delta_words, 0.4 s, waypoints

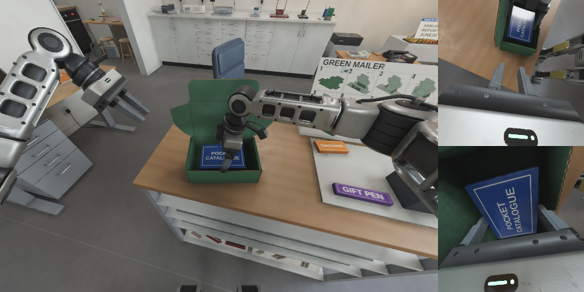R 15 408 341, -21 98 0, 0 0 -100, 104. L -222 266 371, 62 79 -1, 0 -2 -100, 29. Base. Head 0 47. Camera 1327, 0 73 68, 100 0 0

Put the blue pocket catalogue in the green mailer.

R down 39 tipaway 0 close 10 L right 1 B500500500 E500500
